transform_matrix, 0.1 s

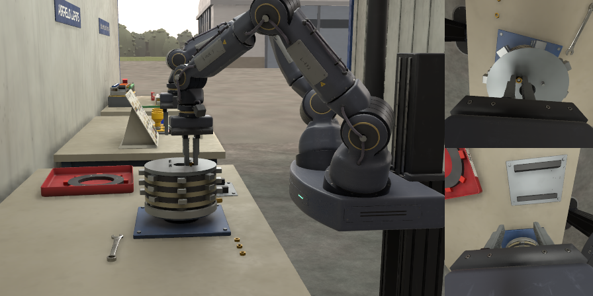R 490 -298 1041, 0 0 -100, -100 0 0, 62. L 461 -21 1001, 0 1 -100, 99 14 0, 12. Base. Camera 516 1374 1289, -10 -98 -18, -100 10 0
right matrix: 0.005 -1.000 0.002 0.490 -1.000 -0.005 0.004 -0.298 -0.004 -0.002 -1.000 1.041; gripper: 0.062
left matrix: -0.145 0.989 0.001 0.461 0.989 0.145 0.005 -0.021 0.005 0.002 -1.000 1.001; gripper: 0.012
base: 0.000 0.000 0.000

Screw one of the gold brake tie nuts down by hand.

right matrix: 0.005 -1.000 0.002 0.490 -1.000 -0.005 0.003 -0.298 -0.003 -0.002 -1.000 1.041
left matrix: 0.345 0.939 0.002 0.461 0.939 -0.345 0.005 -0.021 0.005 0.000 -1.000 1.000; gripper: 0.008
